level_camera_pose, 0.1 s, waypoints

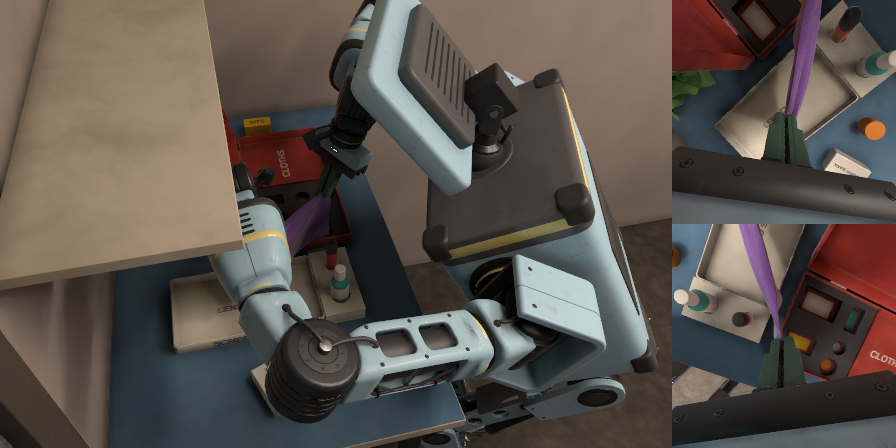R -16 772 828, -30 95 -10, -74 -16 65, 3. L -148 778 675, 3 96 27, 75 16 -64, 2. Base. Camera 951, 0 72 69, 100 -1 0
R496693457470595490426484565003 L463695419503596527575516436002 B500500500

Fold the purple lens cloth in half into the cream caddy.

R494694450465594498441479578006 L455696419497597525560521423000
